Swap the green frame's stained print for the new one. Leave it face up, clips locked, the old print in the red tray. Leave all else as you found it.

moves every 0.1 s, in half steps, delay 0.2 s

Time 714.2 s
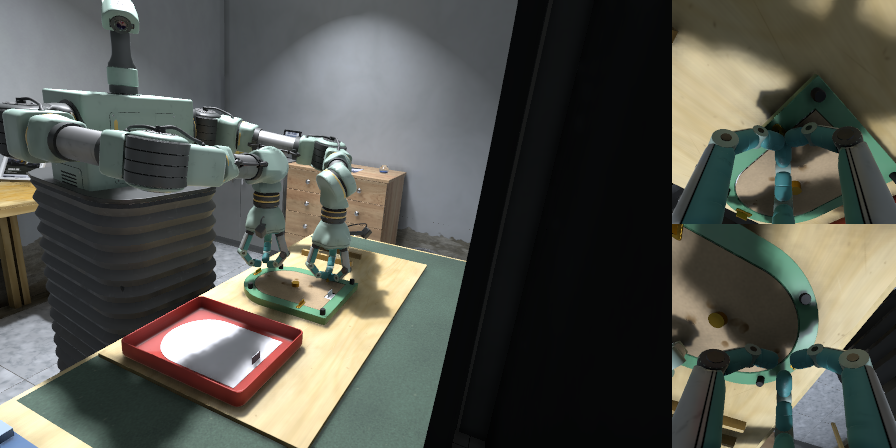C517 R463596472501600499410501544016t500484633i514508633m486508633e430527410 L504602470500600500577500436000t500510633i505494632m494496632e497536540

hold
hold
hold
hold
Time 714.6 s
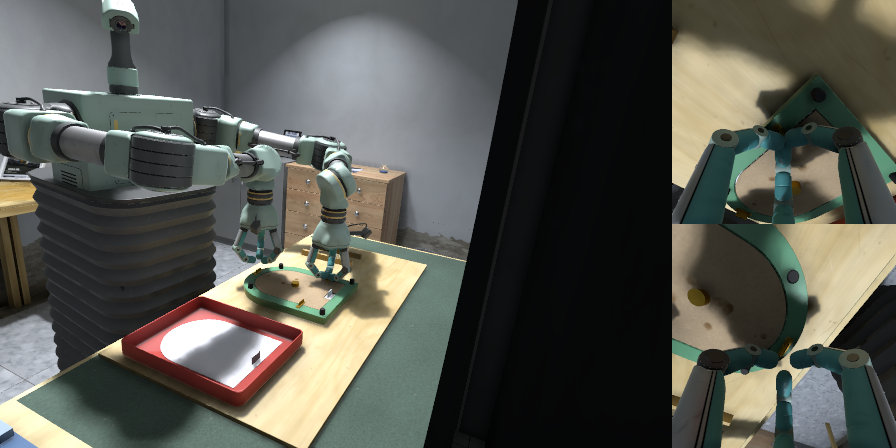C517 R461596474501600499409501542016t500484633i514508633m486508633e431527412 L504602470500600500577500436000t500510633i505494632m494496632e497536540

R496506500501498502500
R494516500503496501500
R493528499
R493534499t500504500i496498500m504498500
R493530499t500505500m504497500
R496522500t500505500i496497500m504497500
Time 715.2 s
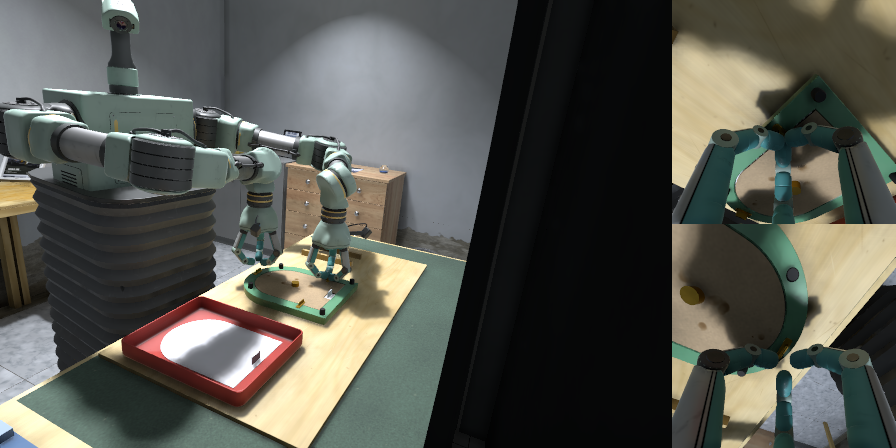C517 R460598474500600500409500541016t500484633i514508633m486508633e431529411 L504602470500600500577500436000t500510633i505494632m494496632e497536540

Rt500505500i496497500m505497500
Rt500500499i496497500m505498500
Rt500499500i495498500m505498500
Rt500502499i497498497m503498497
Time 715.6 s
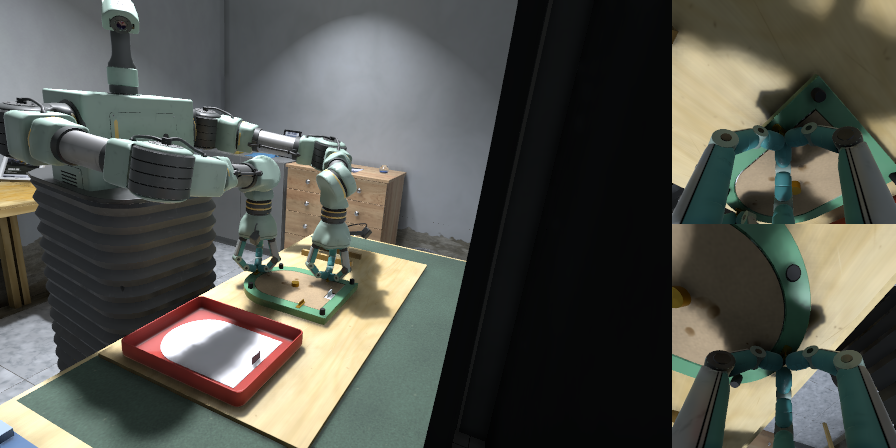C517 R460602474500600500409500541005t500490632i509505633m491505633e430532411 L504602470500600500577500436000t500510633i505494632m494496632e497536540

R496502500t500504499i496498496m504497496
R497502499501502502500
R499502498501522502500
R501502497501550502500
R505502496500582500500
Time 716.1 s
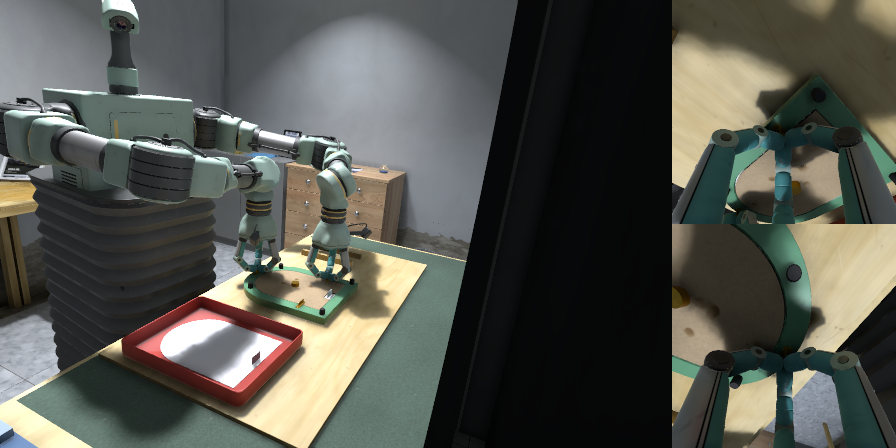C517 R460602474500600501409500541002t500490631i507505633m493505633e430532411 L504602470500600500577500436000t500510633i505494632m494496632e497536540

R508502492500608500500t500503499i495497496m504496496e496540500
R511502489500626500500t500504498i495496496m504494496e492548497
R512502486500634500500i494496495m504492495e489552494
R510500483498638501500t500505497i493496495 Lm516510485
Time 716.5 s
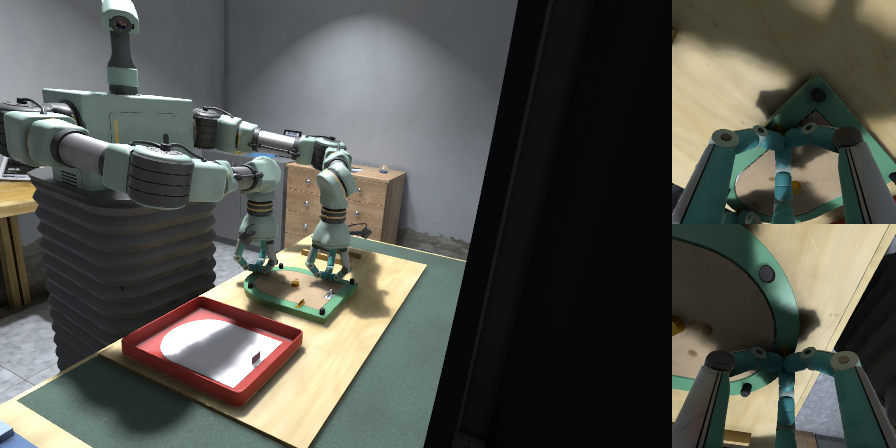C517 R461602474500600501432499574002t500490632i507505632m495507632e430537411 L504602470500600500577500436000t500510633i505494632m494496632e497536540

R507500480498640501500t500506496i492495494m504491495
R504500479498640501500
R500500478500636500500t500507496i491495493m505491495
R497500482500620500500t500508495i490494492m506490494
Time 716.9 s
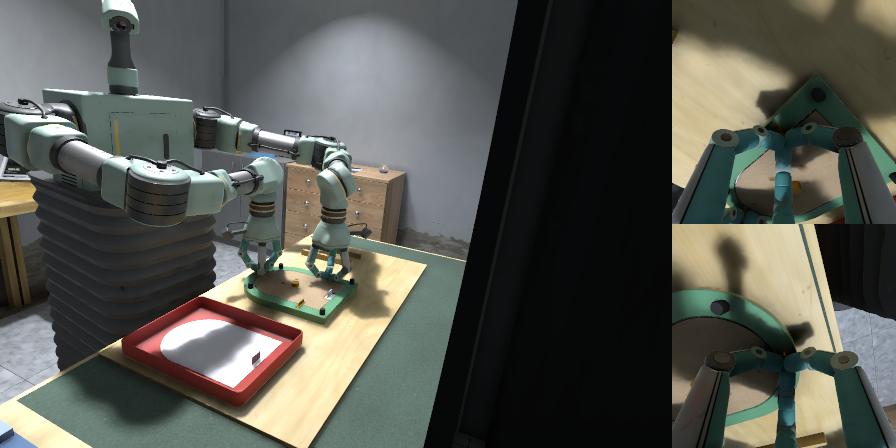C517 R463602472500600501496499600002t500490632i507505632m495507631e428543410 L504602470500600500577500436000t500510633i505494632m494496632e497536540

R496500484500598500500
R495502489500564500500t500509494i489493491m506489493
hold
R496502495500516500500t500510493i488493490m507488492
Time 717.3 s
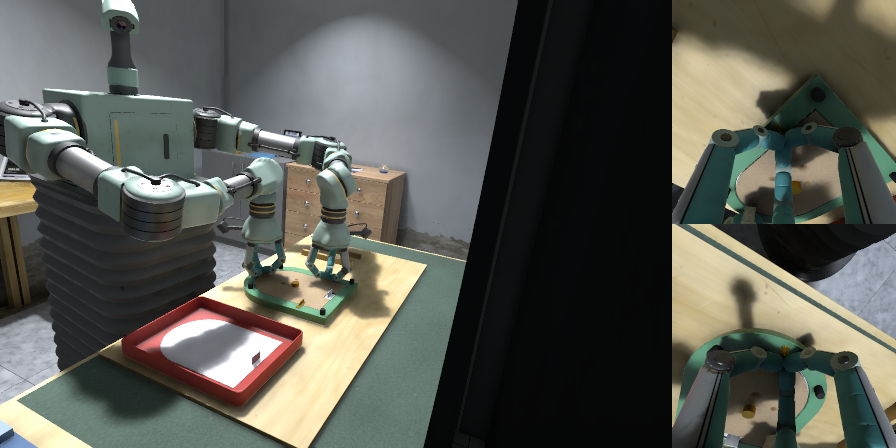C517 R463602470501600501554499584001t500490632i507505632m496507631e426548409 L504602470500600500577500436000t500510633i505494632m494496632e497536540

Rt500508494i490494492m506491494 Lt500489492i489509489m513508489
R497500497t500503498i497498497m502497498 Lt500496498i496503497m505503497
Rt500499500i501500500m499500500 L498498501t500501500i501500500m499500500
Rt500498500i502501500m498501500 Lt500502500i502499500m498499500
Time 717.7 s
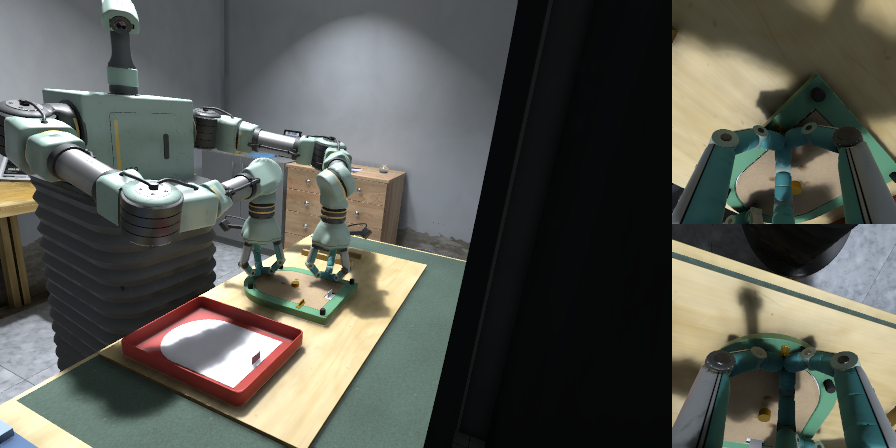C517 R463602469501600501562499578001t500490632i507505632m496507631e426549409 L504602470500600500577500436000t500510633i505494632m494496632e497536540

Rt500496500i503502500m497502500 Lt500504500i503498500m498498500
R497498497t500495500i503503500m495502501 Lt500505500i504498500m497497500
Ri504503500m492501501 Lt500505500i508497500m495497500
Rm491501502 Lt500502499i508498500
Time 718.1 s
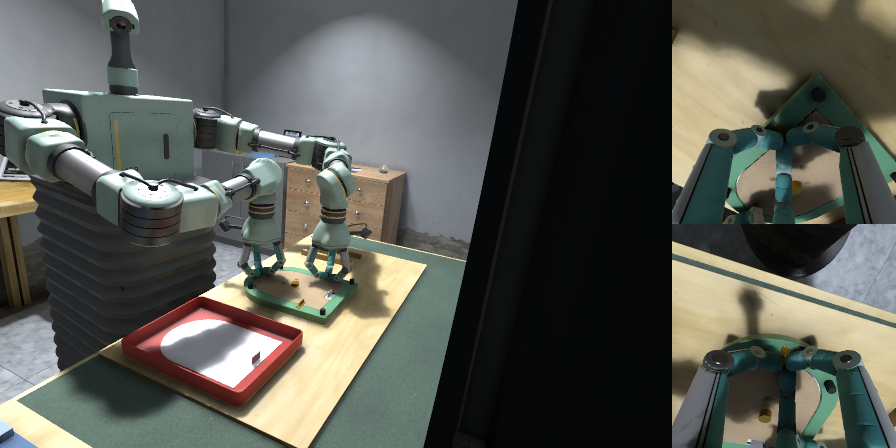C517 R463602469501600501562499578007t500487632i510506632m494509631e426549409 L504602470500600501577501436006t500513633i507493632m492495632e497536540

Rm492500502 Li507499501
Rm494499501 Li502501501
R496492502m499499500 L497488499
R498484501t500499501m502499500 L497480499500498500500i499501500
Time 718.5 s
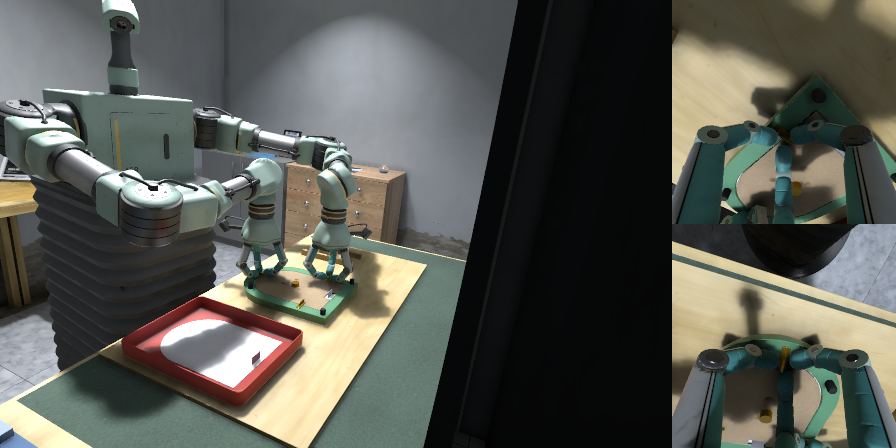C517 R463602469500600500563499578016t500485632i513508632m486510632e426549409 L504602470500600501577501436016t500516632i514491632m487492632e497536540

R501474497 L499466498496490502500
R507464491504498498500 L500456500494480502500t500504501i503498500m495498501
R514460481506496498500 L504452500491462504500t500513501i511494500m488494501
R522460471511494495500t500496500i504502500m497502500 L508454499488446507500t500517504i517490507m482490507
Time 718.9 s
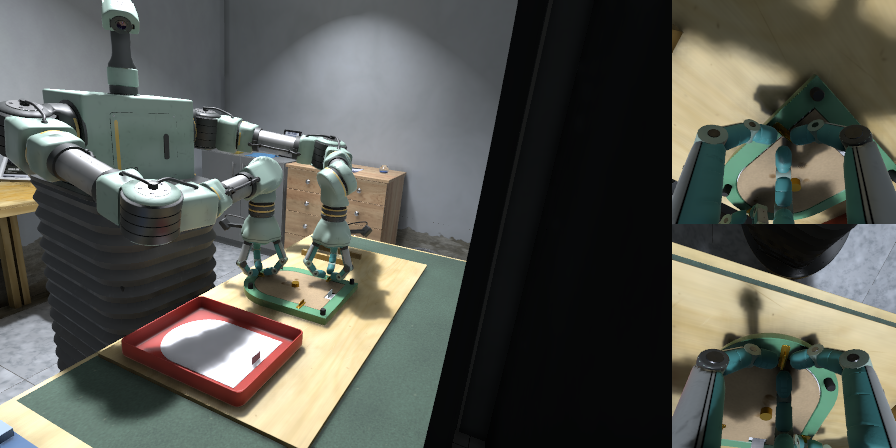C517 R463600469500600501562499578016t500484633i513508632m486508633e426547409 L504600470499600500578500438016t500516632i515492633m487492632e497534540

R535462459514492492500t500488500i511506500m489506500 L512460497484428513500t500519511i521488514m478487514
R545462448518490490500t500483503i518510506m482510506 L516466496481416517500t500520513i517490512m483490512
R556464437521488489500t500481511i521512514m479512514 L516468497481408521500t500514508i511494506m489494506
R562466430523486488500t500480513i518510512m483510512 L518468497482406523500t500507503e494536526
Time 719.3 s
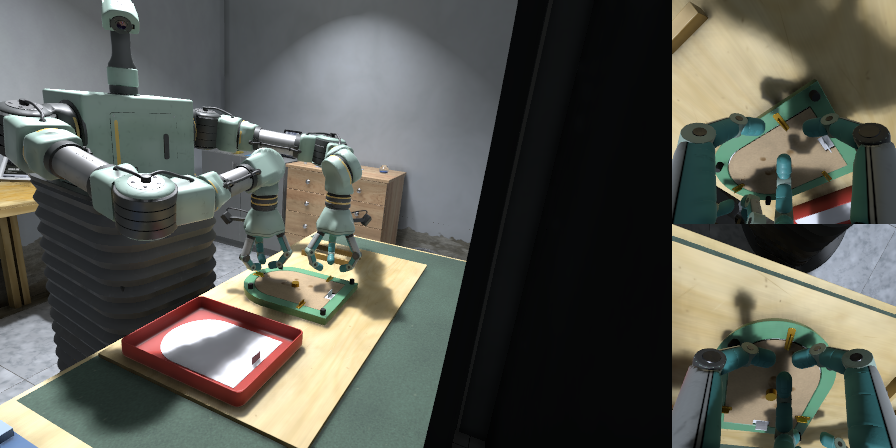C517 R466595466502600505560495580025t500479633i517510632m482510633e425545405 L505594470497600494590500457054t500534638i531482640m469482641e497534543

R565466427524486485500i511506507m489506507 L518468497483406527500t500504501
R566468424526486485500t500493503 L518470497485406530500t500501500
R566468424525486483500t500497501 L516470496486408534500
R568468424525486483500t500499499 L516470496488408538500
